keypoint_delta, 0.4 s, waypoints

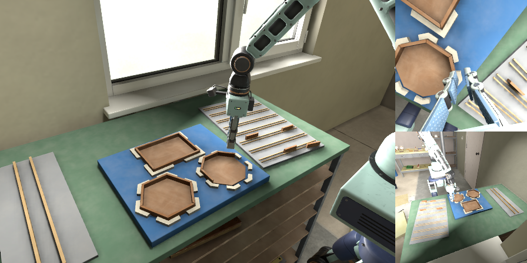R 134 540 769, -2 100 1, 7 -1 100, 17. Base. Camera 620, 2 55 83, 100 -4 0

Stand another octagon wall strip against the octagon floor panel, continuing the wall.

R585508607519500503484500497 B500500500
